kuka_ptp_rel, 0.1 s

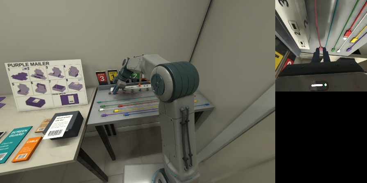R joints -15 20 7 89 31 65 82, 524 295 64, -5 53 -85, -96 -27 -11, 11. Torso joints 219. Head -2 38. Camera 10 147 464, 79 -3 -61, -3 -100 0

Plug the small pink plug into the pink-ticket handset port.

PTP_REL {A1 0.92, A2 -1.00, A3 -0.64, A4 -1.33, A5 -2.42, A6 2.15, A7 -2.74}
GRIP(0.0)
